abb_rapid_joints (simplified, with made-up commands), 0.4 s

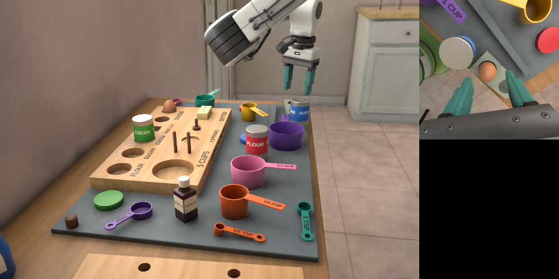R joints -7 54 101 120 -50 -99 7, 478 -296 107, 5 -3 -100, 87 -49 6, 58. Torso joints 526. Base. Camera 503 810 436, 20 -89 -41, -98 -20 -4
MoveAbsJ [-7.2,53.7,100.7,120.1,-49.8,-99.1,6.8], v10, fine, tool0;
g_MoveTo 58.0;
Set_torso [526.3];
Set_base [0.0,0.0,0.0];

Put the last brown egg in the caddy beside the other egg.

MoveAbsJ [-6.3,53.2,101.2,120.2,-49.2,-99.1,6.5], v30, fine, tool0;
g_MoveTo 49.9;
